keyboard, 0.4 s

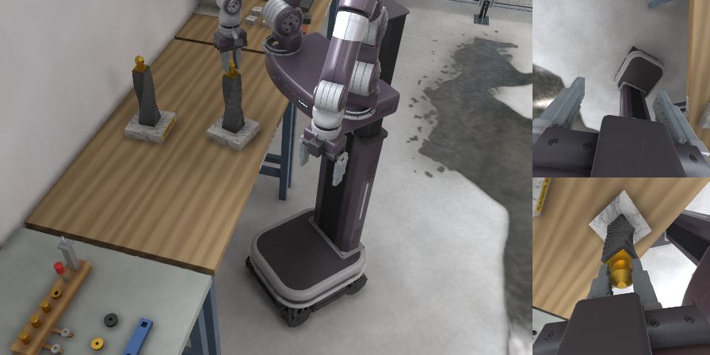R -97 934 1449, 0 100 0, 86 0 51, 29. L 153 902 935, -1 100 0, -76 0 65, 94. Base. Camera 1224, 1 71 71, 100 -2 0

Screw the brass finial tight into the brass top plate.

R> e51 x10
